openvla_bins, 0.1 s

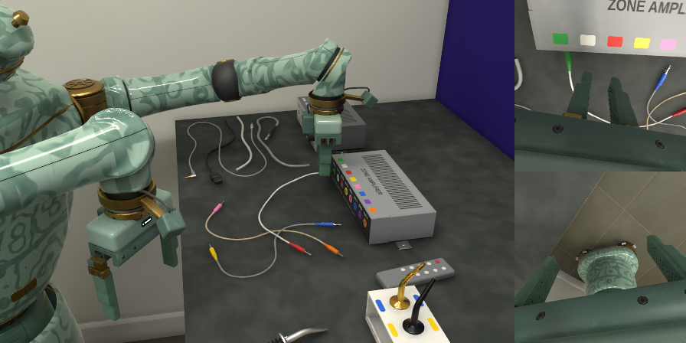R -156 150 717, 2 88 48, -50 43 -75, 110. L 134 -11 1056, 2 88 48, -2 48 -88, 22. Camera 574, -3 -88 -48

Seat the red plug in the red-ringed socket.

128 128 128 128 128 128 255 123 138 114 129 144 137 52
